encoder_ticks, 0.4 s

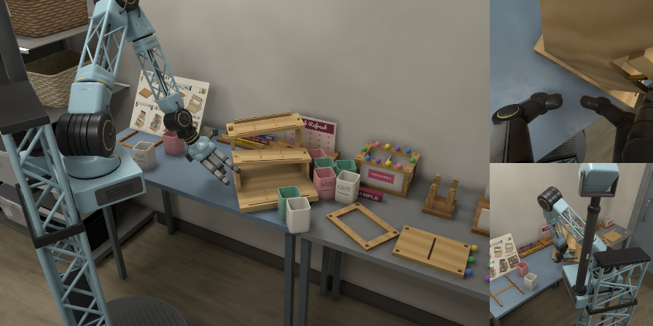R joints -55 47 -31 141 14 -17 106, 533 97 63, 43 -25 -87, 1 -96 28, 28, tips 0 -26 158, 30 131 151, 0 25 160, -30 124 157. Torso joints 599. Base. Camera -137 -1249 1020, 43 74 -52, 85 -52 -3
1426,2587,1691,3647,2213,1849,3257,28,0,-26,158,30,131,151,0,25,160,-30,124,157,599,0,0,2048

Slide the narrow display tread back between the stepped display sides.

1410,2588,1689,3651,2225,1852,3259,28,0,-26,158,30,135,144,0,25,160,-30,125,157,599,0,0,2048
